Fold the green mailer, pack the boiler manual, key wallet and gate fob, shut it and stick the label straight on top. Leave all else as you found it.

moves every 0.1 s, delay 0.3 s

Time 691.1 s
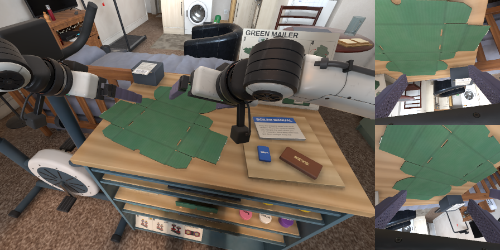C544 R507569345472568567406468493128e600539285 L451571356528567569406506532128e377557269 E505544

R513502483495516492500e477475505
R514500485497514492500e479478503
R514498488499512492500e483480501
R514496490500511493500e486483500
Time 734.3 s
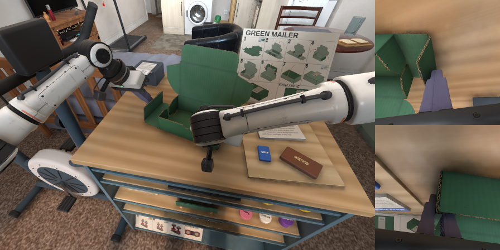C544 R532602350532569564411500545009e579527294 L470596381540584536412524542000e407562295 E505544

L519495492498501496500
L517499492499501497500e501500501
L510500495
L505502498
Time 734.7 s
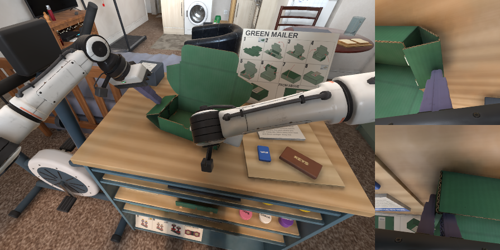C544 R532603350532569564411500545009e579527294 L476592379547582533415533541000e408562296 E505544

hold
hold
L501491500500500501500
L500479501501500503500
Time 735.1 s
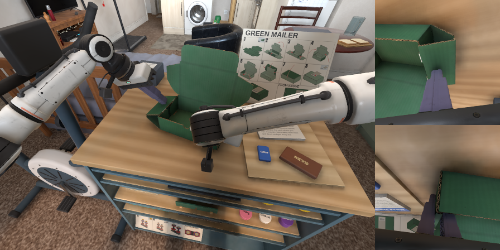C544 R532602350532569564411500545009e579527294 L481591376550581532416535541000e408562296 E505544

L490471506502500505500
L478472511503500506500
L466481516503500507500
L459494520503500507500
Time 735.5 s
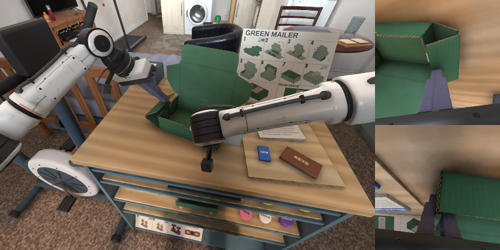C544 R532602350532569564411500545009e579527294 L480584376547582533415532541000e409557298 E505544

L461509520503500506500
L467521517503499505500
L480534510
L494540504
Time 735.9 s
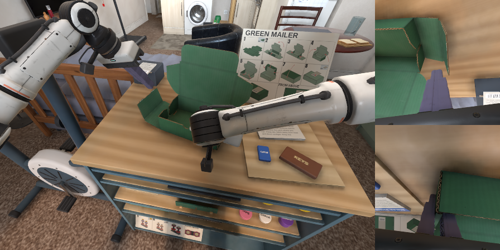C544 R532602350533569564411500545009e579527294 L465578383539584537412522543000e406552298 E505544

L500536501500500501500
L501526500
L501514500
hold
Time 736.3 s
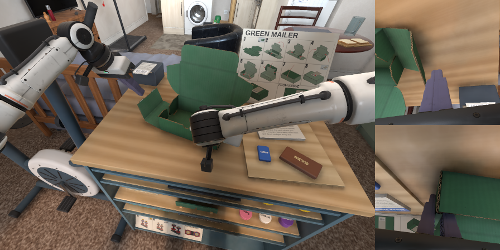C544 R532602350533569564411500545009e579527294 L458593387536585538411518543000e405558295 E505544

hold
L507509497497500495500
L514517494495500490500
L517516493495500488500
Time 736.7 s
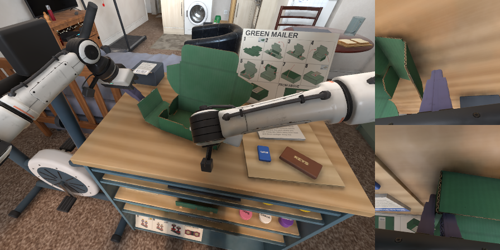C544 R532602350533569564411500545009e579527294 L458598387535585539411517543000e405560295 E505544

L517510493495500490500
L514505494497500493500e500503499
L510501496498500496500
L507496497
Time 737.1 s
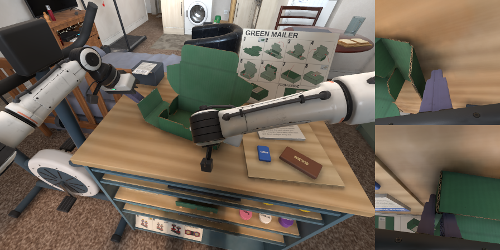C544 R532602350533569564411500545009e579527294 L464603384547582533415532541000e406565294 E505544

L509490497
L510486496
L513486494500501500500
L516487493500501501500
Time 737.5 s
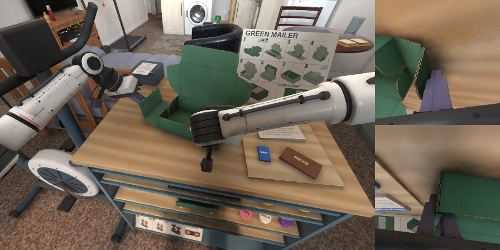C544 R532603350533569564411500545009e579528294 L468603382551580531416538540000e406565293 E505544

L518490492500501501500
L518492492
L515493493500500500500
L513494495
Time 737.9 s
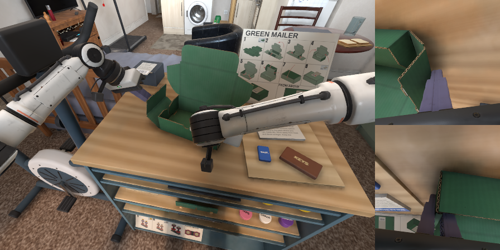C544 R533603350533569564411500545009e579528294 L472596380550581532416536540000e406563294 E505544

L511496496
L509498497
L506499498
L503500499
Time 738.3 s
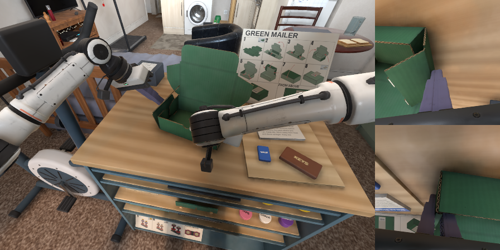C544 R532603350533569564411500545009e579528294 L479592377550581532416536540000e408562295 E505544

L502500500
hold
hold
L488500507498501497530
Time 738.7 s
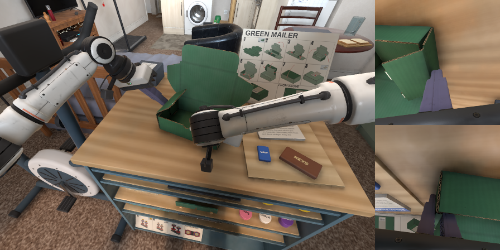C544 R532603350533569564411500545009e579528294 L481592376550581532416536541000e408562296 E505544

L478500513497501493540
L479496512496500491540
L488494507496500492540
L502498501497500494540
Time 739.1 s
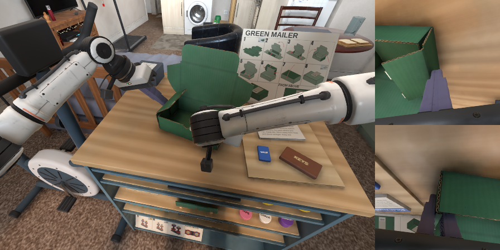C544 R532603350533569564411500545009e579528294 L478592378552580530417539541000e407562295 E505544

L512506495498500496521
L517507492499500498500
L517504492
L517502492
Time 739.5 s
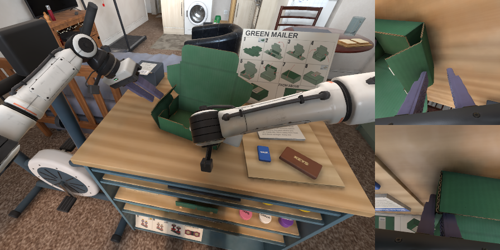C544 R532603350533569564411500545009e579528294 L475590379561575526423550539050e408563295 E505544

L517501492500500502500
L517499492500500502500
L516500493500500502500
L512501495502500504500
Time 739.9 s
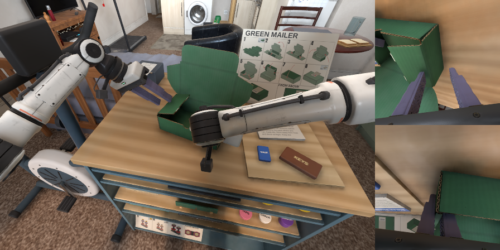C544 R532603350533569564411500545009e579528294 L482590376562574526423551538050e409565295 E505544

L508503497503500508500
L505509498506500512500
R500505501500500500519 L503515499508500516495
L500518500508500518500
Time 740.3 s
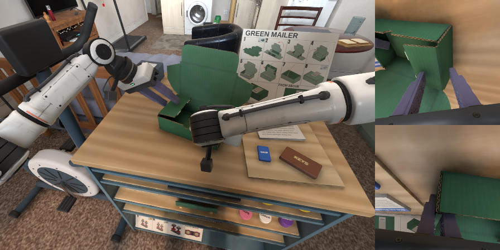C544 R532603350533569564411500545009e579528294 L488590373558577528420546539050e411564296 E505544

L499517502509500517484e505495504
L496514503512499511500e493502496
R500503500499500501500 L495510502515499503484
R500492497497500502500 L492506503516499501500
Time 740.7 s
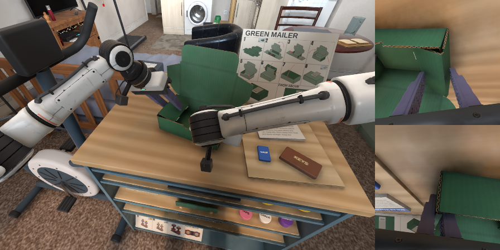C544 R532603350533569564411501545009e579528294 L489595372541584536413524543050e412563297 E505544

R497475495496500503500 L494503501515499501490
R494464491493500504500e508477494 L495503501512499502490
R490459491490500506493e507475493 L496502501509500503491
R479466505490499511500e502485496
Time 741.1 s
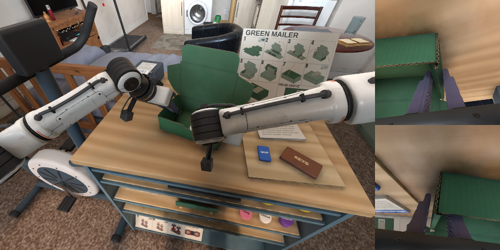C544 R532602349532571562411500545028e580527293 L487598373532577555411506544022e407566293 E505544

R467478521491498516485 L498502501
R460490531493497518500 L499502501501500501500
R457497534494497519495 L499502501
R457499536495497520500 L499502501501499501490
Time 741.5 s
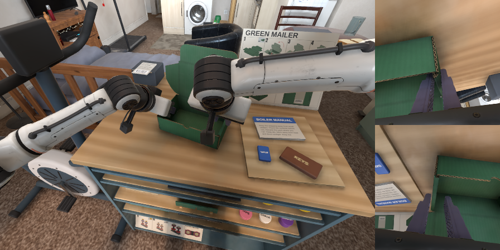C544 R527586348523582553410496544025e582518291 L486598373530570565410497545014e404569290 E505544

R457500537496497520494
R458504537497497518500e469517508 L499502501501500502496
R461507535497498514500e462516505
R469510528499499508500e461514503 L500502500501500502497
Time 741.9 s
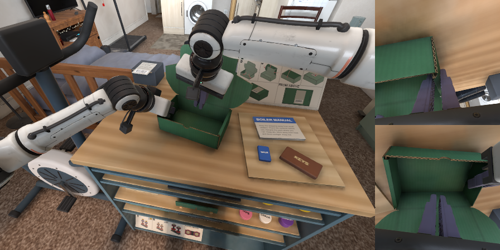C544 R508583362496590544413476542006e575524294 L486598373531569565410498544012e404569290 E505544

R479514520e467511500 L500502500501500502497
R490514511e483508499
R497513504e497506499 L500502500500500501500
R500511501501500500500 L500505500
